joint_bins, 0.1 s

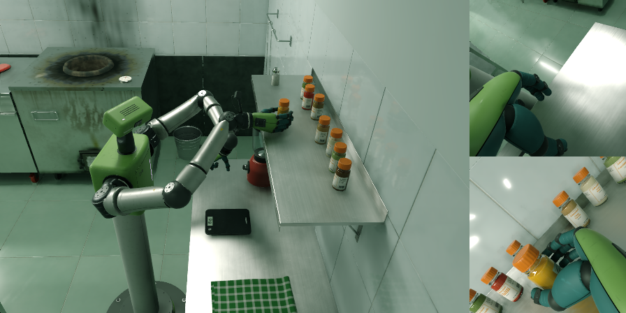R joints 117 18 -77 77 44 -55 142, 683 50 1545, 58 81 -9, 81 -58 7, 49, tips 15 15 125, 21 79 126, 4 79 126, -13 78 121, -28 78 110. L joints 118 42 -113 110 122 -104 -131, 411 229 1102, 21 9 -97, 94 -28 18, 70, tips 15 -4 124, 23 -89 125, 6 -89 125, -10 -40 66, -22 -39 59. Camera 645 -1246 2262, -9 80 -59, 99 13 3

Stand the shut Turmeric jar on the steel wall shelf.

129 133 128 134 130 127 129 194 128 127 128 128 129 128 128 129 128 128 130 128 128 129 128 128 128 128 128 128 128 128 186 128 128 128 128 128 128 128 128 128 128 128 128 128 128 128
